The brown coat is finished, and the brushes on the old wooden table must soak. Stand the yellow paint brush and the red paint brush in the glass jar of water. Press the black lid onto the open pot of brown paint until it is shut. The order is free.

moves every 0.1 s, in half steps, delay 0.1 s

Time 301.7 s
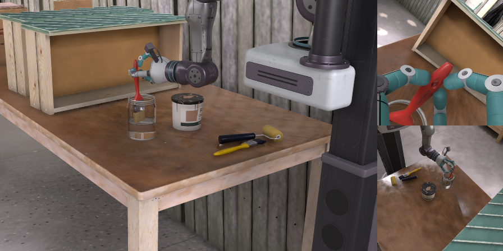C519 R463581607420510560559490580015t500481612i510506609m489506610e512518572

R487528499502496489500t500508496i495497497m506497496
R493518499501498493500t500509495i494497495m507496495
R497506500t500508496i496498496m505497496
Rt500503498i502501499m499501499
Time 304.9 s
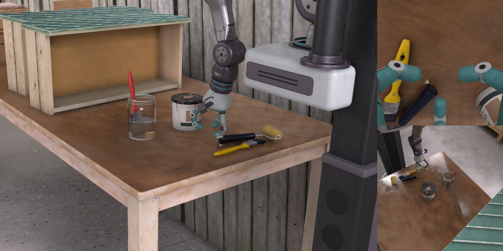C519 R517618578486598513449482584044t500471611i525514611m475514611e519504577

R533536486488484484500
R518520492492492491500
R508508497
hold
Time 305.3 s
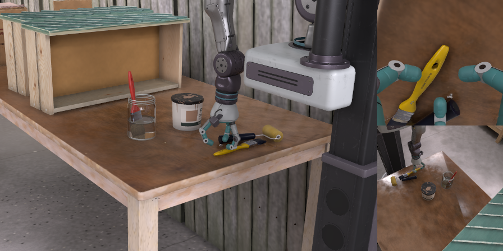C519 R523625575496600504439495579044t500471611i525514611m475514611e520511580

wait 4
R500500500
hold
hold
hold
R503502500
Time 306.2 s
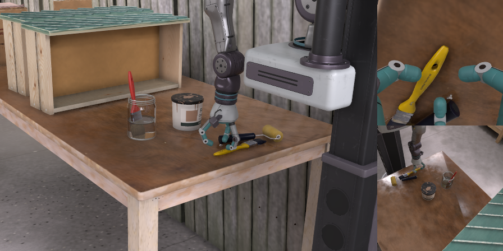C519 R523625575496600504439495579044t500471611i525514611m475514611e520511580

R503506500
R506508500500498500500
R506508500
R503508500
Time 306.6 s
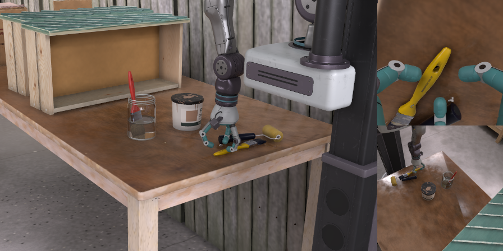C519 R524626575497600504438495578044t500471611i525514611m475514611e520513580

R503508500
R503510500
R503510500
R503508500
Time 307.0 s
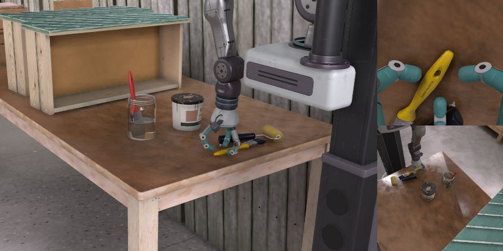C519 R524628575497600504438495578044t500471611i525514611m475514611e520515580

R503508500
R502510501
R502510501
R502498501
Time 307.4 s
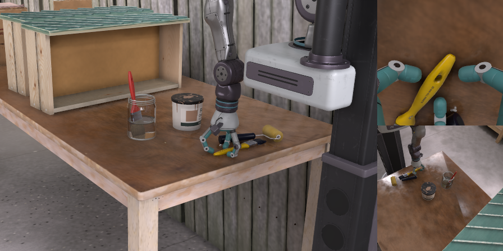C519 R524630575497600504438495578044t500471610i525514611m475514611e520517580

hold
Rt500500501
hold
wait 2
R500502500t500501500i499500500m501500500
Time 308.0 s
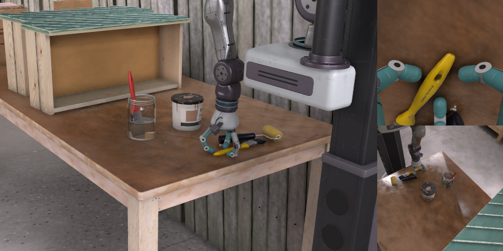C519 R524630575497600504438495578044t500471611i525514611m475515611e520517580

R500506500t500504499i496498498m504498498
R503508500t500506498i492496496m508495496
R502508501t500506499
Rt500507499i491495496m509495496
R500506503t500506499i492496497m507496497
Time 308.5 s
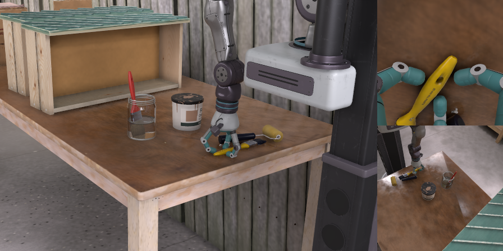C519 R524631574497600503438495578032t500476608i519511608m481511608e519518580

Rt500506500m506496498
Rt500505500i495497499m505497499
Rt500506500i496497499m505497499
Rt500506500i495497499m506497498
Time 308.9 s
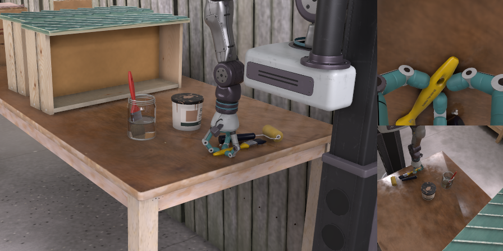C519 R524631574497600503438495578019t500481607i513507606m486508607e519518580

Rt500507500m506496498
Rt500507499i494496497
R500504503m506496497
hold
R500504503
R499498504502502501500
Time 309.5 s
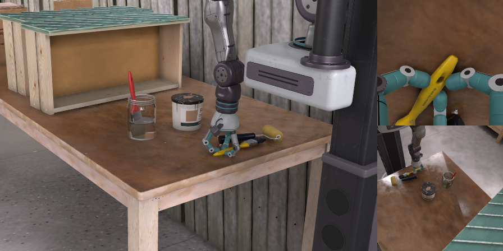C519 R524631574497600503438495578017t500482608i512507608m488507608e519518580

R496490505503502503500
R489474506506506508500
R484456510509512511500t500509496
R474440515514518517500
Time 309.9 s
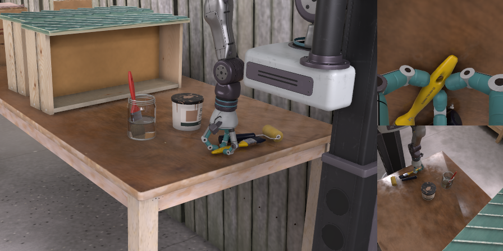C519 R522628575494600506440492580017t500481610i511507608m488507609e519515580

R463426521517524526500
R451412526521530534500
R444404531520534541500
R439402534518538550500
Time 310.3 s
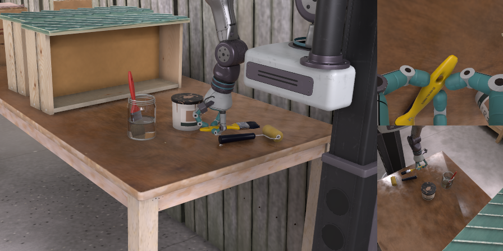C519 R515615579482597518455476586017t500481610i511507608m488507609e519502576

R434402536517540557500
R433402537514538563500
R435402539512536566500i495496497m505496496
R433404537508532570500
